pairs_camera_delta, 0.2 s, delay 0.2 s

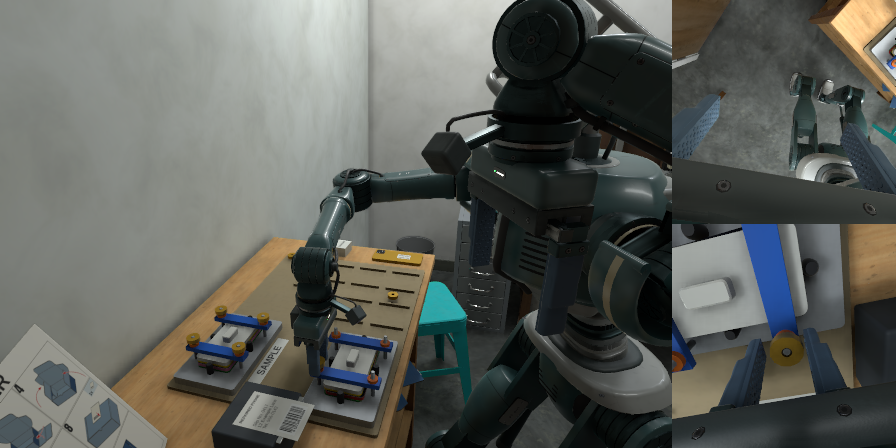R -34 264 857, 3 92 39, -29 38 -88, 35. L 162 54 413, 3 92 39, -18 -37 91, 110. Base. Camera 649, -3 -92 -39

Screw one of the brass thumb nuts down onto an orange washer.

R: position x=+0 y=-1 z=+0 rotation rx=-1.5 ry=-45.4 rz=-18.9 | L: position x=+0 y=+0 z=+0
